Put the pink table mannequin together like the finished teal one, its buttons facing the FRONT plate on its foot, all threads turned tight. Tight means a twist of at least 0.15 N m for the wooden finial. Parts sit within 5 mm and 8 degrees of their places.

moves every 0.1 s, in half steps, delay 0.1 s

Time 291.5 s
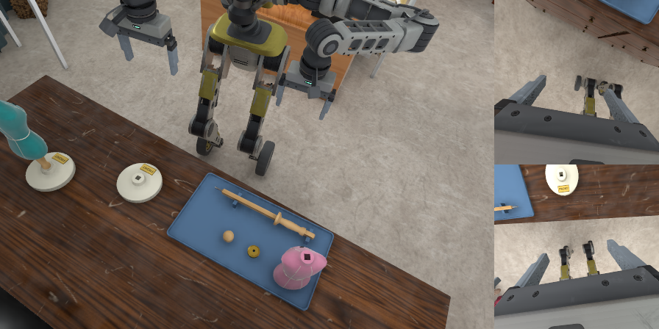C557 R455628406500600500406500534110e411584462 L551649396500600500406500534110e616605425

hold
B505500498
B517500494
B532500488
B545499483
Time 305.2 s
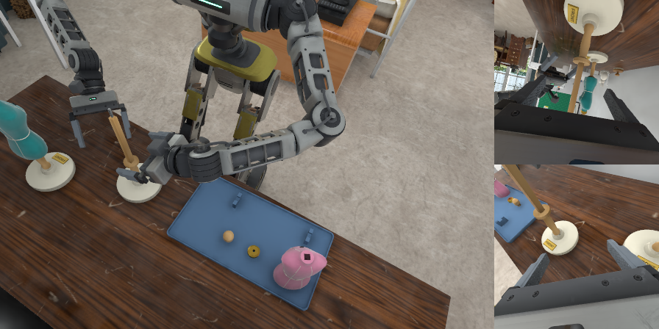C557 R421675379525563427405500468110e371620479 L450654358423550539456502410110e557631368

L575500468475502432500
L590506460475512432500
L598508458474522433500
L606510457473532438500
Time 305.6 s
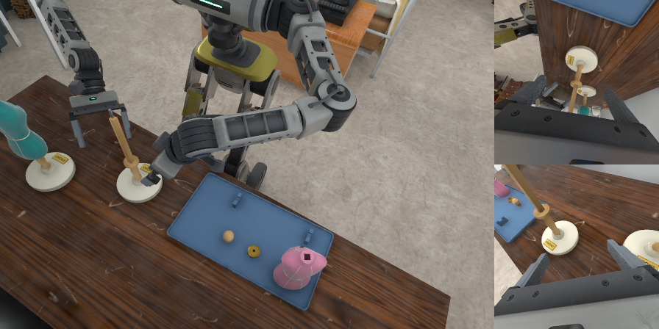C557 R421675379525563427405500468110e371620479 L467654351459587528454507412110e556613365

L611512453472540444500e484454499
L613514449469546449500
L613514449466552457500
L612514448463556465500
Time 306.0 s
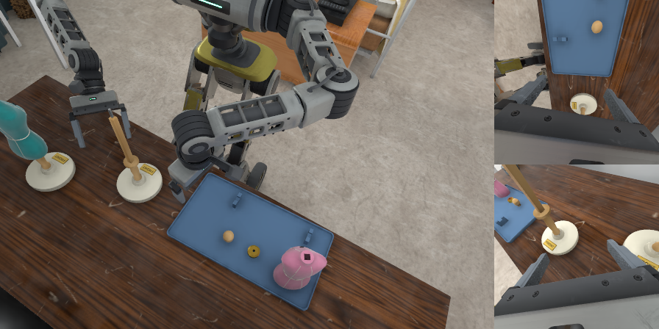C557 R421675380525563427405500468110e371620479 L491656340504599510433510427110e554603365

L608514446462558471500
L603512447459558479500
L600512448456556484500
L600512448452554490500
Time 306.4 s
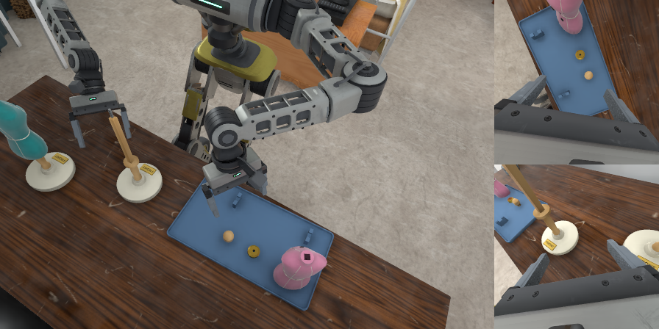C557 R421675379525563427405500468110e371620479 L515659328520594474409508459110e568601368

L598510451450554496500
L599508457450548501500
L596508465453540503500
L580504480467528503500
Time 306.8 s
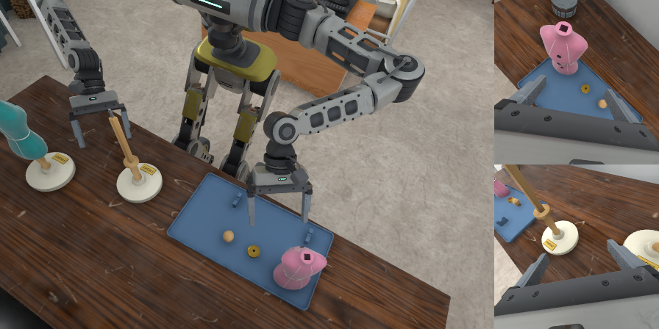C557 R421675379525563427405500468110e371620479 L536661318505577436400501494110e594606383

L559502490484514502500
L531502496494504501500
L511502498
hold
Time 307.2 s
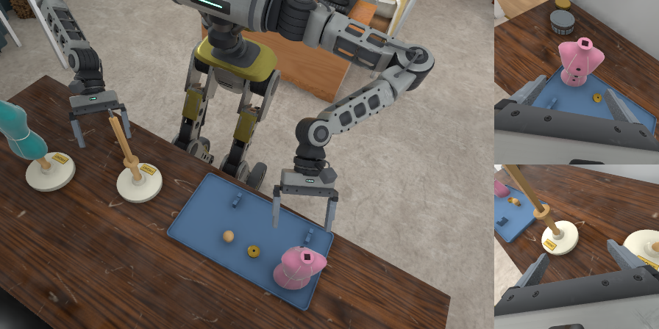C557 R421675380525563427405500468110e371620479 L547662317497569427400500505110e607610397

hold
L499518480
L498536458
L498550444
L498556440e464502453
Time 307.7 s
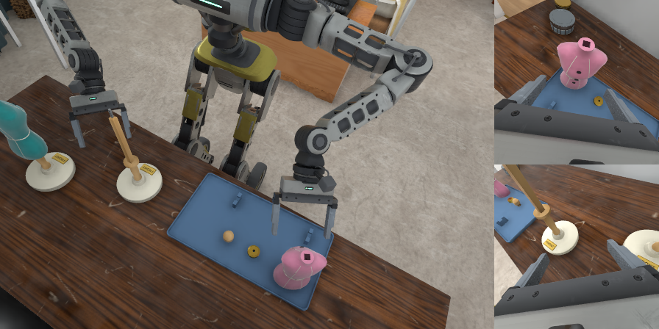C557 R421675380525563427405500468110e371620479 L547666312497569427400500504110e604610394

L498554444e462500456
L497546448
L498538458
L500528471
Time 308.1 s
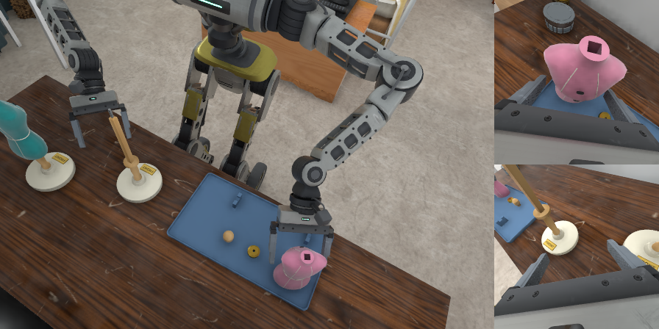C557 R421675379525563427405500468110e371620479 L546676301497569428400500504110e596611385

L500514486
hold
L500500500
hold
L500500500500500500460
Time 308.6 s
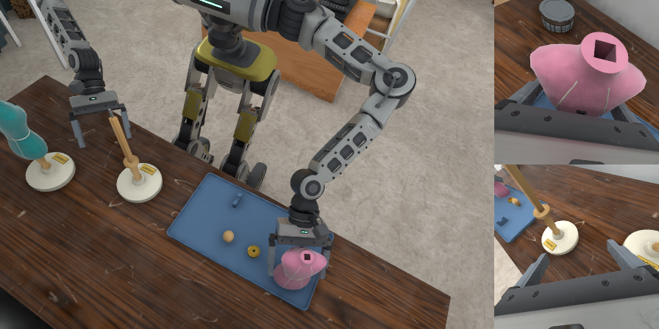C557 R421675380525563427405500468110e371620479 L546681295497569428400500504110e593612382

L500500500500500500460
L500500500500500500460
L500500500500500500460
L500500500500500500490
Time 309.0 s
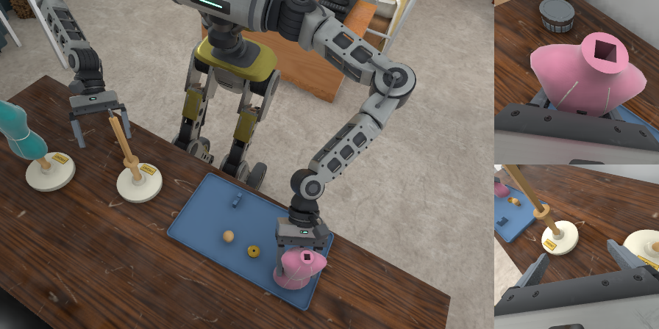C557 R421675379525563427405500468110e371620479 L546681295497569427400500504070e593612382

L500500500500500500490
L500500500500500500490
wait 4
L500470500
L496440502
L473418516500504500500
L450412530500510500500
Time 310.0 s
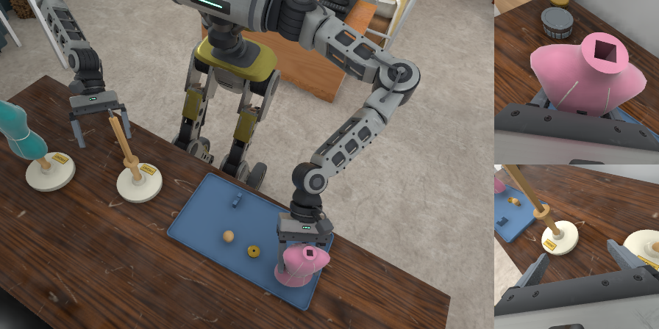C557 R421675379525563427405500468110e371620479 L545673296497569428400500504070e595610383

L436408537500512500500
L428410542500512500500
L424414544500512500500
L423418546500512500500e484472488
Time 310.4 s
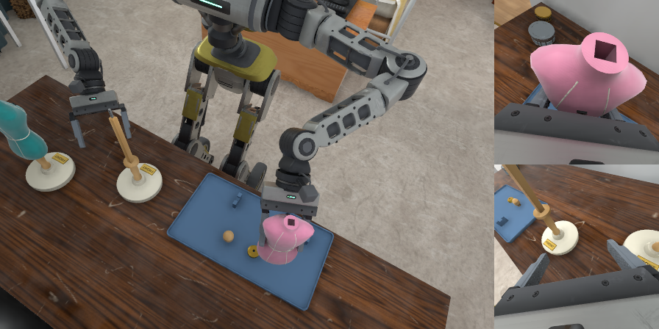C557 R421675379525563427405500468110e371620479 L531653305490569428401500513070e596606384

L423420546500512500500e478468483
L420420546500512500500e471462482
L419424548500512500500
L419424548500512500500
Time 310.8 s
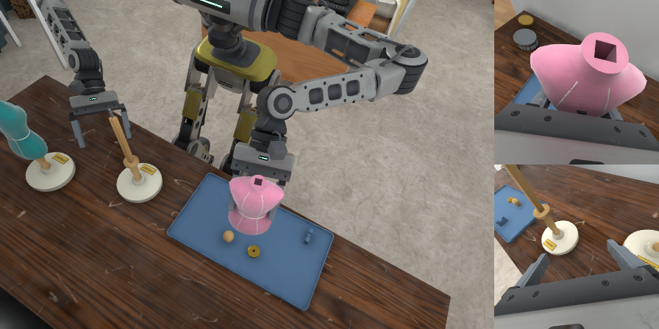C557 R421675379525563427405500468110e371620479 L514636315484569429403500522070e591599381

L417426551499514502500
L414430552499512502500
L414432552500512500500
L412436553500512500500e433448486
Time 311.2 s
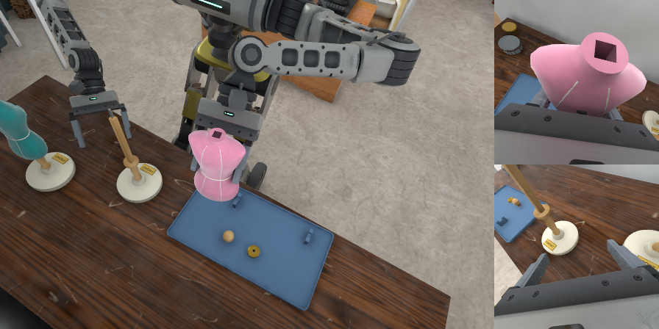C557 R421675379525563427405500468110e371620479 L495620326477569431405500531070e580591376

L410440554500510500500
R500500500 L409444556500510500500
L407450557500510500500
L406456558500510500500
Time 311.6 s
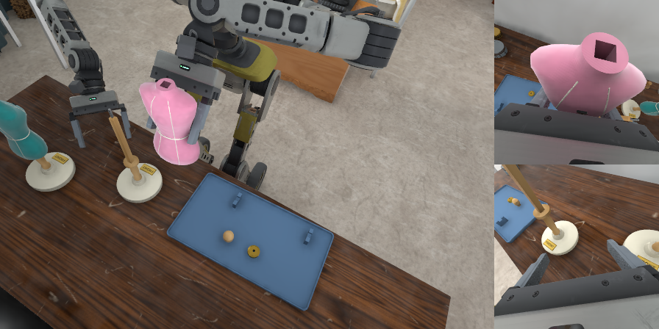C557 R421675379525563427405500468110e371620479 L475607338472569433408500539070e565580373

L402464560499510502500
L401472562499508502500
L404486560500506500500e408470517
L413498554500504500500
